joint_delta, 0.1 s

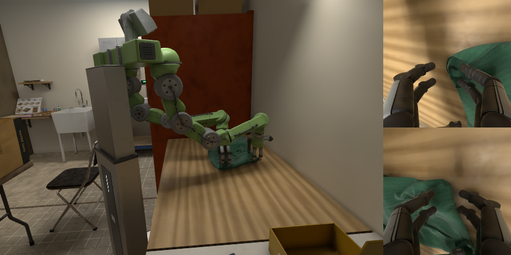R joints 24 15 26 66 156 127 -115, 582 -327 56, 22 28 -93, -59 -73 -36, 46, tips 19 -31 147, 18 31 147, -18 31 147, -18 -31 147. L joints -46 21 40 36 59 -115 -42, 396 -259 55, -22 -28 -93, 58 73 -36, 46, tips 18 31 147, 18 -31 147, -18 -31 147, -18 31 146. Torso joints 709. Base. Camera -421 -941 533, 63 74 -25, 75 -66 -5

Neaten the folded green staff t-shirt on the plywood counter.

R495498528504462547481508t500496500i500503500m500503500r500496500 L504497535494518457529507t500503500i500496500m500496500r500504500 B500500500
